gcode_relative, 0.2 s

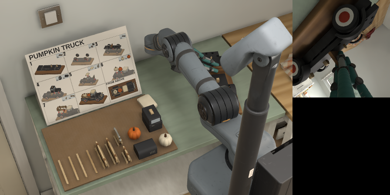R 575 -294 104, -39 -75 -54, 89 -46 0, 15. Base. Camera -516 731 1519, 58 -36 -73, -55 -83 -2

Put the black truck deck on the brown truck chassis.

G91 G1 X-0.6 Y-0.8 Z-4.9 A0.0 B0.0 C0.0 S0.2
